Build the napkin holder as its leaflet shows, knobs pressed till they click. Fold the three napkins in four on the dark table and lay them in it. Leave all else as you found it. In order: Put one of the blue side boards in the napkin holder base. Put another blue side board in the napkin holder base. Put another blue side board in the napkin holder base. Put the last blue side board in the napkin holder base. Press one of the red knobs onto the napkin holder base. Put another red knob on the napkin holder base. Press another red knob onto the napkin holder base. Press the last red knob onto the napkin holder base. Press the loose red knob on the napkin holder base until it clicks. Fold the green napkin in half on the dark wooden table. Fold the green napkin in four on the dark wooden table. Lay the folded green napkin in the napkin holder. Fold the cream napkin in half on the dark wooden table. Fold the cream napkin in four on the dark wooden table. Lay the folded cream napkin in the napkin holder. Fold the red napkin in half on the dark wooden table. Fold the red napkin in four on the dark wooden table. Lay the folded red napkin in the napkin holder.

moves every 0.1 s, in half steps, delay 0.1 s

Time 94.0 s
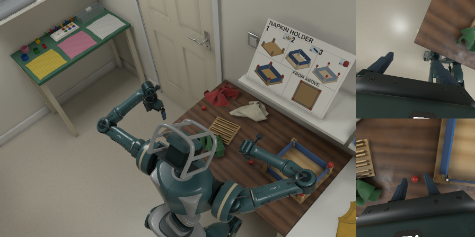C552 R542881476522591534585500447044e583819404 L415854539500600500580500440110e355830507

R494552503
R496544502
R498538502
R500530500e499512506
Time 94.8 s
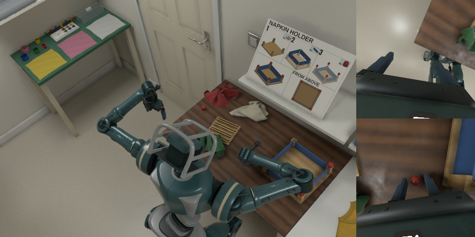C552 R540898477521591535585500447044e583828409 L415854539500600500580500440110e355830507

R500502500
hold
hold
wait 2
R500500498500500498500
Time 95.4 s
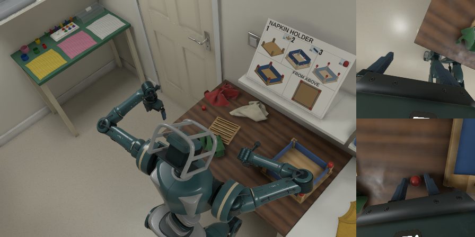C552 R540899477521591535585501447044e583828409 L415854539500600500580500440110e355830507

hold
R498502496
hold
R498500498498498500500
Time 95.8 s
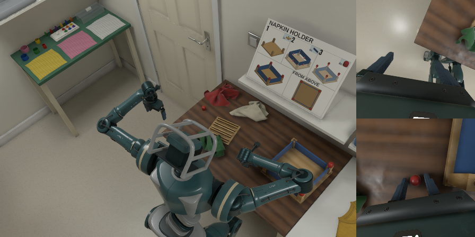C552 R540899476522591535585500447044e583828409 L415854539500600500580500440110e355830507

R500500500
R500500502500500500500
hold
R500500500
R500500500500500500460
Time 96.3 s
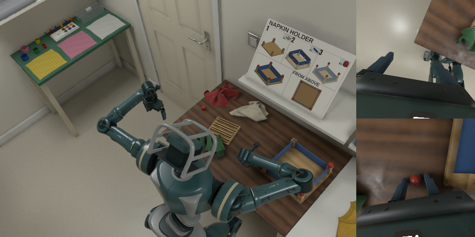C552 R540899476521591534585499448044e583828409 L415854539500600500580500440110e355830507

R500500500500500500460
R500500500500500500460
R500500500500500500465
hold
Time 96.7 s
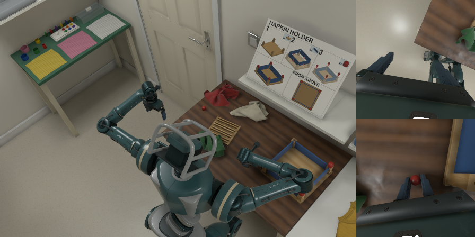C552 R540899476522591534585499448027e583828409 L415854539500600500580500440110e355830507

hold
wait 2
R500494500
R500488500
R500478500
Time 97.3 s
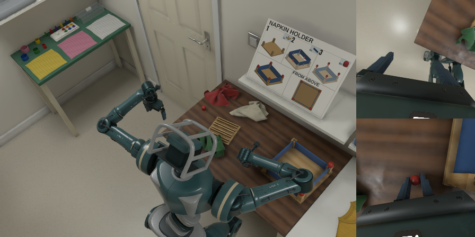C552 R540898476522591534585499448026e583828409 L415854539500600500580500440110e355830507

R500468500
R500458502
R502450502
R505442506e499462490
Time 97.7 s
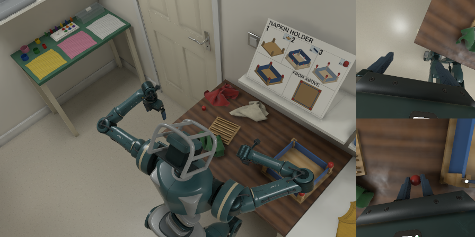C552 R540892476522591534585499448026e583825408 L415854539500600500580500440110e355830507

R509438507
R517442510500502500500
R531452513500506500500
R548466517500508500500
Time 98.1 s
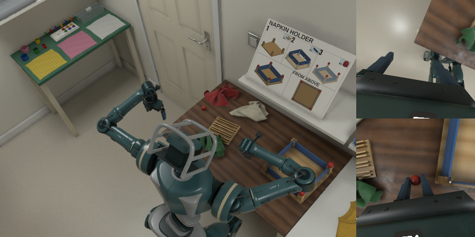C552 R542880478522591534585499447026e582818405 L415854539500600500580500440110e355830507

R562480518500510500500
R574490519500514500500
R580496520500516500500
R582500520500516500500
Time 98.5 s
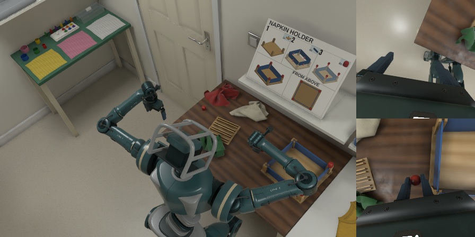C552 R555874482524592532581499441026e583817401 L415854539500600500580500440110e355830507

R582500520502514498500e501500492
R580500520502514498500
R582498520500516500500
R580500520500516500500
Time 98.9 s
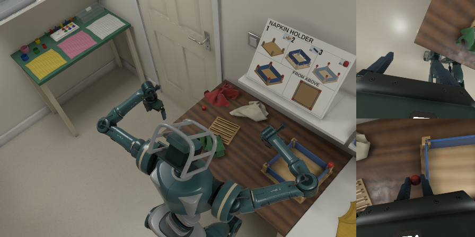C552 R575874487528591529573500431026e583818399 L415854539500600500580500440110e355830507

R576500519500514498500
R564504516500512498500
R550506513502510500500
R533508507
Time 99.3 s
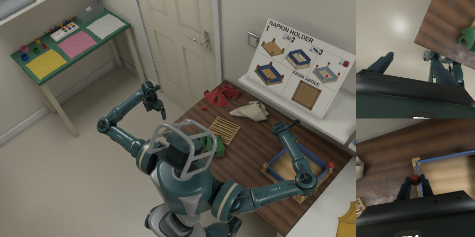C552 R590874491531592526565499424026e583820401 L415854539500600500580500440110e355830506

R519506504500502498500
R508504501500502498500
hold
hold
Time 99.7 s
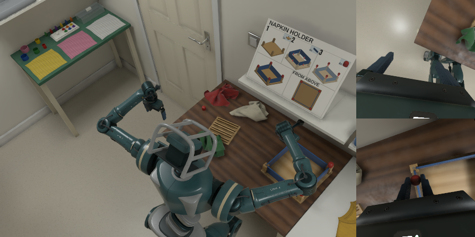C552 R593876492532591526564499423026e583821402 L415854539500600500580500440110e355830506

hold
R502500504
R507502507
R513502511
R517500512
